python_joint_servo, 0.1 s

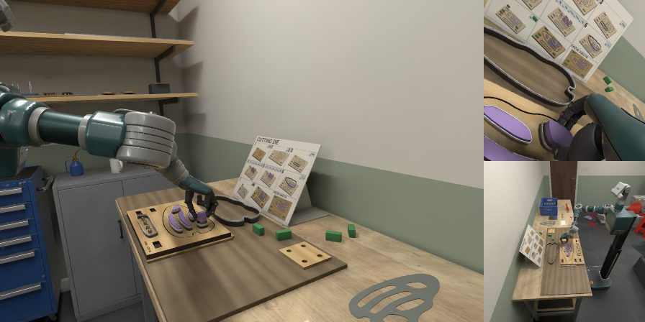R joints 78 33 -102 106 37 -77 97, 551 -48 73, 0 -1 -100, 98 -19 0, 25, tips 15 27 124, 24 67 125, 7 67 125, -10 42 56, -22 42 51. Torso joints 821. Base. Camera 244 -917 416, 46 87 -19, 88 -48 -5
arm.servo_j([1.367, 0.570, -1.786, 1.846, 0.641, -1.344, 1.684])
arm.gripper.move(0.025)
arm.move_thumb(0.015, 0.027, 0.124)
arm.move_index(0.024, 0.067, 0.125)
arm.move_middle(0.007, 0.067, 0.125)
arm.move_ring(-0.010, 0.042, 0.056)
arm.move_little(-0.022, 0.042, 0.051)
torso.move(0.821)
base.move(0.000, 0.000, 0.000)

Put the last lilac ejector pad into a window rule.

arm.servo_j([1.361, 0.581, -1.785, 1.851, 0.630, -1.325, 1.684])
arm.gripper.move(0.010)
arm.move_thumb(0.018, 0.044, 0.119)
arm.move_index(0.023, 0.058, 0.123)
arm.move_middle(0.006, 0.060, 0.122)
arm.move_ring(-0.011, 0.042, 0.056)
